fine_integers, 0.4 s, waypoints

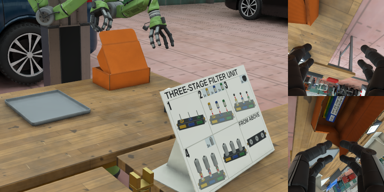R 386 -50 261, 58 -20 -79, 77 46 45, 15, tips 18 -15 147, 18 16 147, -18 16 146, -18 -16 147. L 527 228 180, 50 -2 -86, -25 95 -17, 104, tips 18 60 147, 18 -60 147, -18 -60 147, -18 59 147. Base. Camera 2053 -1069 602, -75 58 -33, 60 80 3
38611,-5006,26051,13490,20975,2051,1486,1834,-1504,14651,1842,1582,14660,-1842,1590,14646,-1842,-1555,14669,52688,22793,17962,-3995,25917,-1387,10380,1848,6015,14680,1842,-5966,14724,-1842,-5963,14715,-1842,5942,14675,0,0,0

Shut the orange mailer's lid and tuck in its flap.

40256,-243,29467,17382,20945,2673,128,1834,-735,14652,1842,849,14662,-1842,841,14646,-1842,-809,14673,54470,19847,17322,-2127,28288,-5654,10427,1847,6032,14676,1842,-6000,14718,-1842,-5971,14694,-1842,5974,14670,2,7,1
